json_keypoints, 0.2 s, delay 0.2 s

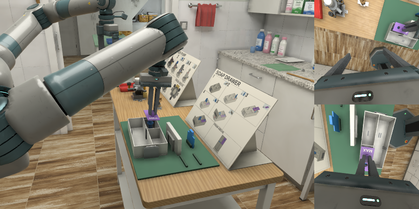R 635 18 121, -10 0 -100, -90 42 9, 11. L 572 279 303, 0 0 -100, 0 -100 0, 128. Camera 64 -763 565, 56 73 -39, 80 -60 1
{"right": {"points": [646.3, 17.7, 240.1, 648.7, 11.3, 119.4, 620.9, 24.3, 122.0]}, "left": {"points": [571.8, 278.6, 423.1, 571.5, 204.6, 303.1, 571.6, 352.6, 303.0]}}

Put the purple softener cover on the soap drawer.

{"right": {"points": [645.0, 17.1, 230.2, 642.7, 13.0, 109.9, 624.3, 21.6, 111.7]}, "left": {"points": [571.6, 278.5, 423.1, 571.5, 204.5, 303.1, 571.6, 352.5, 303.1]}}
